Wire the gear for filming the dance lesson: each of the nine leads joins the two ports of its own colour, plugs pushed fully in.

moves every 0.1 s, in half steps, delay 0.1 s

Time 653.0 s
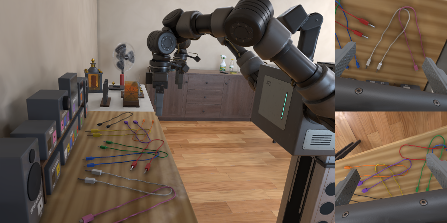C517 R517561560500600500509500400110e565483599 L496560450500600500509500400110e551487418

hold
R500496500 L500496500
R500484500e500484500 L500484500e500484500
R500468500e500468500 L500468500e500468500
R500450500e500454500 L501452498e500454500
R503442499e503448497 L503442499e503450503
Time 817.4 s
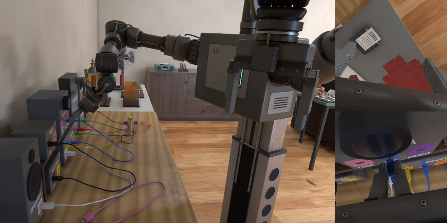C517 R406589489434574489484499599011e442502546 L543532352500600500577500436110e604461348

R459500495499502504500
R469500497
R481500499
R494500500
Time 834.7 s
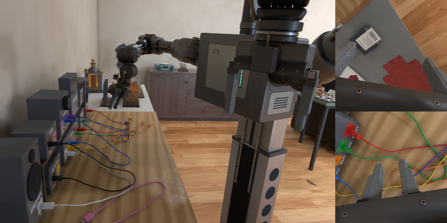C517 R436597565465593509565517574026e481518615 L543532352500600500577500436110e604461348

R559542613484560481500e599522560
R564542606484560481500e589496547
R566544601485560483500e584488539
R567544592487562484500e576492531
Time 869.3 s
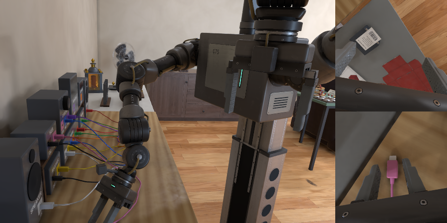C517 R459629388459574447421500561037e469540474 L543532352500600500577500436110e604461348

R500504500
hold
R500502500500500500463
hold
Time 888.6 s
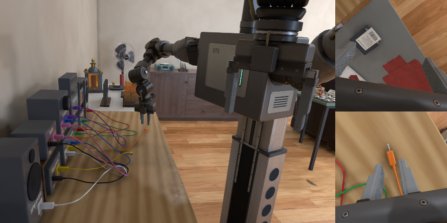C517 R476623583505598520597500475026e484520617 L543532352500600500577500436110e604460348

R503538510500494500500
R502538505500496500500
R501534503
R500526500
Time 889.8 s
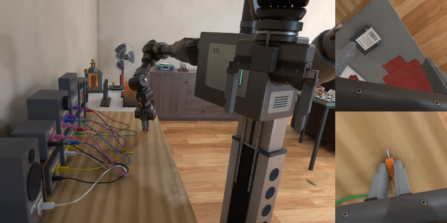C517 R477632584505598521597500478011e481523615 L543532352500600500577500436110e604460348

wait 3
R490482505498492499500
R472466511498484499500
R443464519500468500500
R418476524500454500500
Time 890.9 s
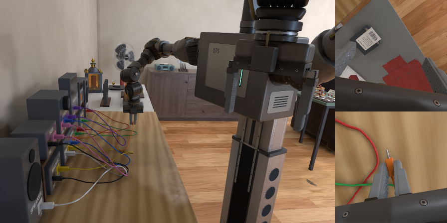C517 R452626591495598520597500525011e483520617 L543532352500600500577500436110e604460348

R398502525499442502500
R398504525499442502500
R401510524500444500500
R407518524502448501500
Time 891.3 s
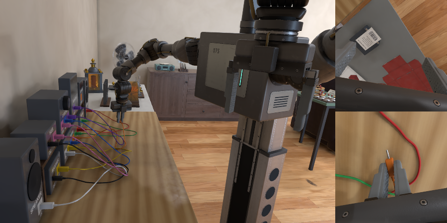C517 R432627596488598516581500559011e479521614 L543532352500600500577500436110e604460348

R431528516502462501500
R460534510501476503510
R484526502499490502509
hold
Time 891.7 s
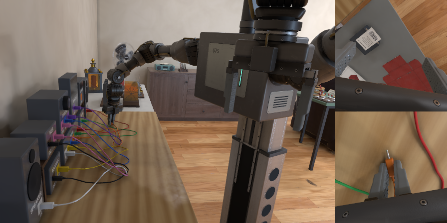C517 R422632598485598514568500573016e475524610 L543532352500600500577500436110e604460348

R500502500
R500502500503500503500
R500502500514500514500
R499500502526500527500
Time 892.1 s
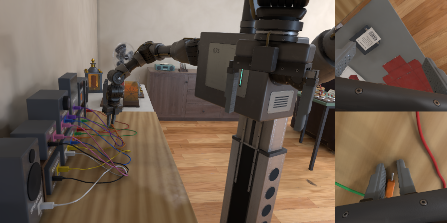C517 R422632598482597517568500573020e475524611 L543532352500600500577500436110e604460348

R499500502535500537500
R499498502537500542500e489510489
R500498500536500540500
R500500500530500533500
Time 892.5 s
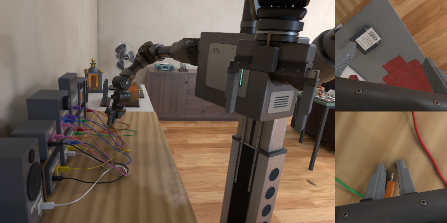C517 R422631599458582539568500573020e474526609 L543532352500600500577500436110e604460348

R501500498518500520500
R501502498507500509500
hold
hold
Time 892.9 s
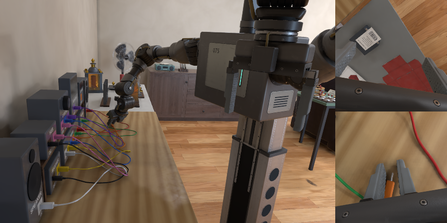C517 R422631598450574546568500573020e472528607 L543532352500600500577500436110e604460348

hold
R512504481499512497511
R521504463499524497500
R524504454499528497500
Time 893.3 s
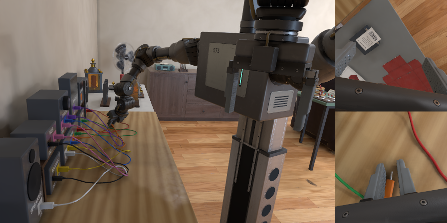C517 R424631596454574549573500568025e468530603 L543532353500600500577500436110e604460348

R521504461499524497475
R516504474499516497500
hold
R505504493497502497500
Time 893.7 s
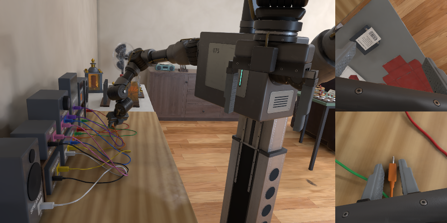C517 R427631591459573554580500560018e463534596 L543532352500600500577500436110e604460348

hold
hold
hold
hold
R503504499499500497515
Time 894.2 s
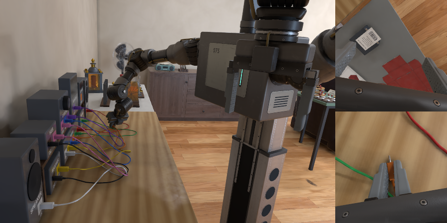C517 R427631591460574554580500560011e463535596 L543532352500600500577500436110e604460348

hold
hold
hold
hold
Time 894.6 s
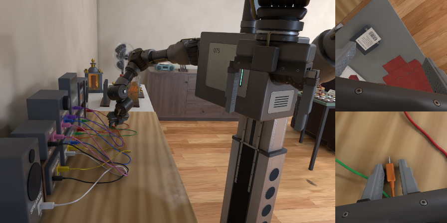C517 R427631591460574554580499560025e463535596 L543532352500600500577500436110e604460348

hold
hold
hold
R500504489496484499506
R500506483496472500475
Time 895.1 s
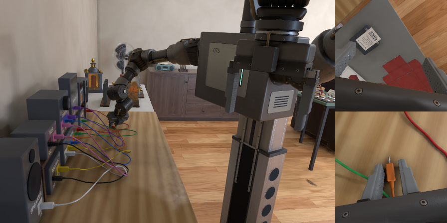C517 R427631591460574554580499560025e463535596 L543532352500600500577500436110e604460348

R502504484497476501500
R501504485498488499500
hold
hold
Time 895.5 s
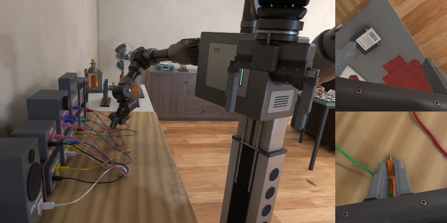C517 R428631589453574548571500570011e466533600 L543532352500600500577500436110e604460348

hold
hold
hold
R498474499498498499500
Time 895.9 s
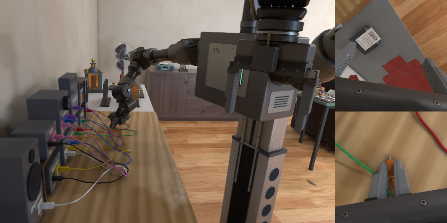C517 R428631589453574548571500570011e466533600 L543532352500600500577500436110e604460348

R498440499498496499500
R499402504498490499500
R500384504500480500500
R499380508502464501500
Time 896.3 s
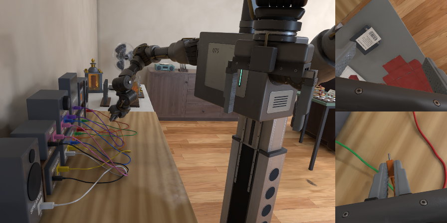C517 R427615589450575543566501575011e472525608 L543532352500600500577500436110e604460348

R496386509501450503500
R490404509501444503500e647446591
R485420505500442504500e647460576
R474438501500440506500e630478557
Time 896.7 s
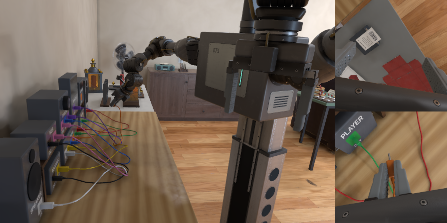C517 R426598590439574528542500591011e490516621 L543532352500600500577500436110e604460348

R463446501500436506500
R439458498500436506500
R417470494498438506500
R398486491499452504500
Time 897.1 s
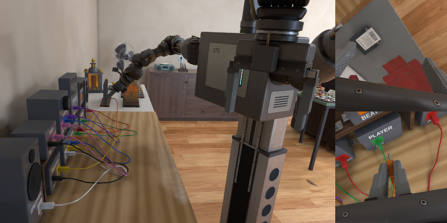C517 R416588590431572498498501600011e509513629 L543532352500600500577500436110e604460348

R391498488499470502500
R405506485
R426506486499496502500
R458502492
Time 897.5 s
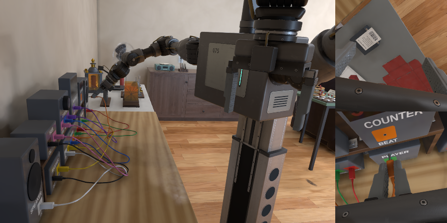C517 R397589587431572488484502599011e497515624 L543532352500600500577500436110e604460348

R484500498
R499500502502500501500
R502500501
hold
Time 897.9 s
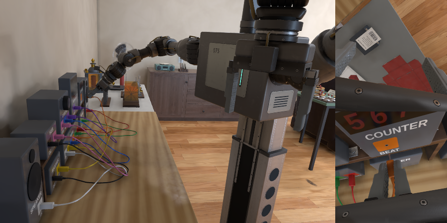C517 R395589587431571488484501599011e495515623 L543532352500600500577500436110e604460348

hold
R488504498500500496500
R480506497500498494500
R482504497500498494500
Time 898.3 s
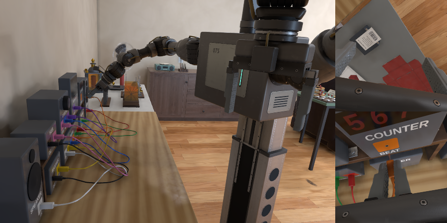C517 R393589587432572487483501599011e492516622 L543532352500600500577500436110e604460348

R492502499501500496500
hold
hold
hold
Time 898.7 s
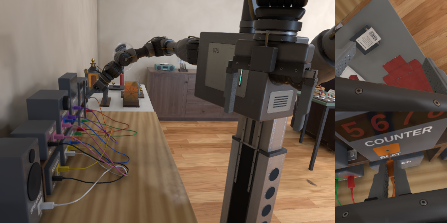C517 R392590587434574488483501599011e491516622 L543532352500600500577500436110e604460348

hold
hold
R496498499
R489496496502500501500
R477496493
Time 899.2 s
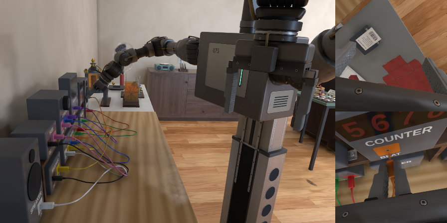C517 R392590586433574488483501599011e490516621 L543532352500600500577500436110e604460348

R468498494
R455500494
R453504493
R459502495
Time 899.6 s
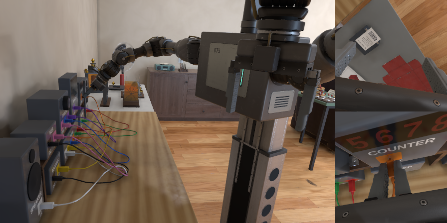C517 R389589586434575489483500599011e486517619 L544532352500600500577500436110e604460348

R462502494
R474502496 L489502500
R488502498
R494502498
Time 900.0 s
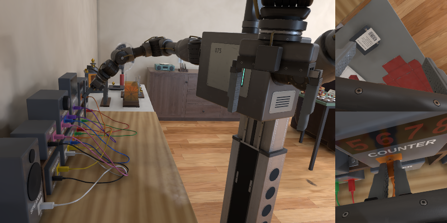C517 R388589586435575489483500599011e487516619 L544532352500600500577500436110e605460348

R499502497
R499502497 L496500499
R499502497
L496500500
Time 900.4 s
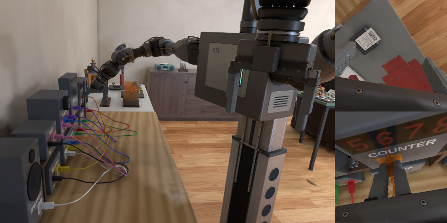C517 R388589586433574489484500599011e487516619 L544532352500600500577500436110e605460348

R500502500
hold
R494500498 L498500499
R482500497500500500500
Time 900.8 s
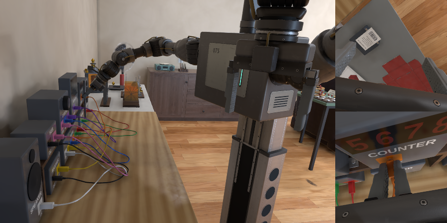C517 R388589586433573489483500599011e488516620 L543532352500600500577500436110e604460348

R472500496
R462502492 L498500499
R460502493
R461502496 L491502501
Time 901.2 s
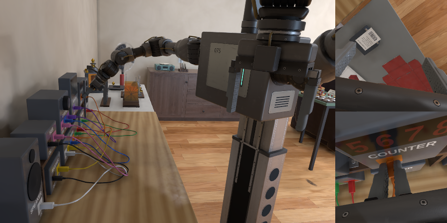C517 R388589586435575489483500599011e485517618 L544532352500600500577500436110e604460348

R469502497 L489502500
R485502499
R496502499
R501502498
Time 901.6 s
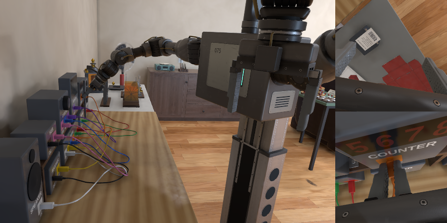C517 R388589586434574489483500599011e487516619 L544532352500600500577500436110e605460348

R503500499
R503500499 L498502499
hold
R503500499 L498500499
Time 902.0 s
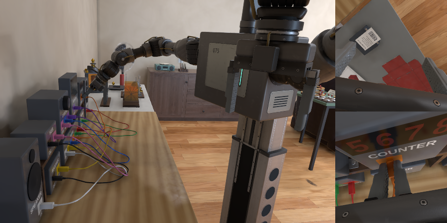C517 R388589586433573489484500599011e487516619 L543532352500600500577500436110e604460348

hold
R504500500500500500511
hold
hold
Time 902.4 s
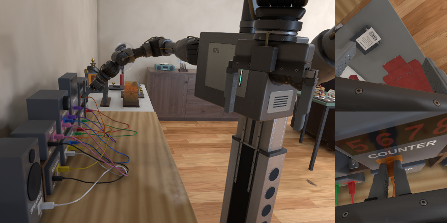C517 R388589586433573489484500599019e488516620 L543532352500600500577500436110e604460348

hold
R503498499
R528484504e530498516
R563468509e562494533
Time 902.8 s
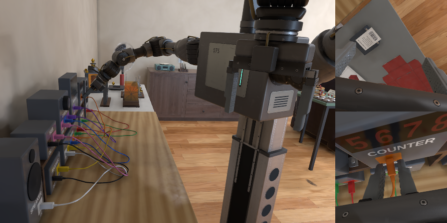C517 R389589586433573489484500599022e489516621 L543532352500600500577500436110e604460348

R602464518500498496500e591492542
R628470524500498494500
R641486529502500488500
R642500531503500482500
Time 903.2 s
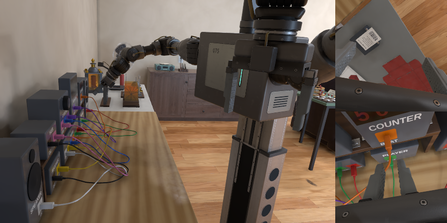C517 R409583590435575489483500599022e509513629 L543532352500600500577500436110e604460348

R640522532504500472500e587480519
R632540536505500464500
R602558531505500465500
R566564523504500472500
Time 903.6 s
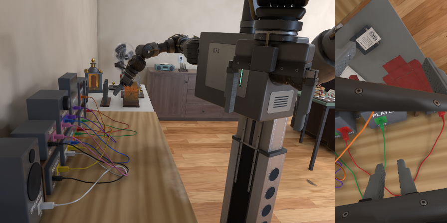C517 R435587596449586492484500599022e522509631 L543532352500600500577500436110e604460348

R530548512503500482500
R509522504
hold
L503500499
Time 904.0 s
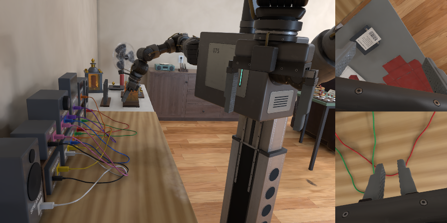C517 R441595598458591493484500599022e520509631 L543532352500600500577500436110e604460348

hold
hold
hold
hold
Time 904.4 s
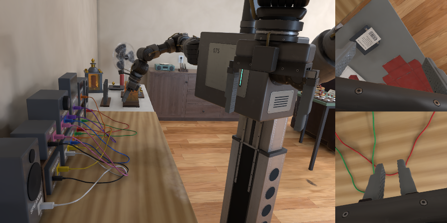C517 R441595598458591493484500599022e520509631 L543532352500600500577500436110e604460348

hold
hold
hold
hold
